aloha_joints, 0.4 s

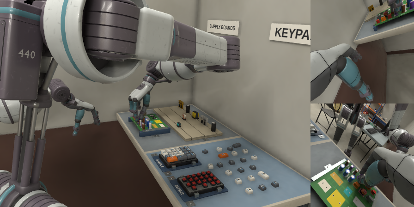R joints 93 15 -101 82 121 -81 -103, 543 102 58, -5 1 -100, -96 27 5, 0, tips 21 44 153, 24 71 155, 9 56 78. L joints -14 37 6 135 20 -65 22, 425 338 -13, 5 2 -100, -100 2 -5, 119, tips 21 14 152, 30 -130 154, 6 -130 154. Torso joints 533. Base. Camera -409 -621 528, 79 52 -32, 56 -83 2
[-0.238, 0.637, 0.105, 2.351, 0.357, -1.126, 0.382, 1.00, 0.021, 0.014, 0.152, 0.030, -0.130, 0.154, 0.006, -0.130, 0.154, 1.630, 0.256, -1.770, 1.440, 2.113, -1.410, -1.796, 0.00, 0.021, 0.044, 0.153, 0.024, 0.071, 0.155, 0.009, 0.056, 0.078, 0.533, 0.000, 0.000, 0.000]

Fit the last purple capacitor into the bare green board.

[-0.238, 0.637, 0.106, 2.352, 0.357, -1.127, 0.382, 1.00, 0.021, 0.013, 0.152, 0.030, -0.130, 0.154, 0.006, -0.130, 0.154, 1.632, 0.258, -1.767, 1.445, 2.113, -1.413, -1.791, 0.00, 0.023, 0.054, 0.151, 0.026, 0.061, 0.152, 0.009, 0.056, 0.078, 0.533, 0.000, 0.000, 0.000]
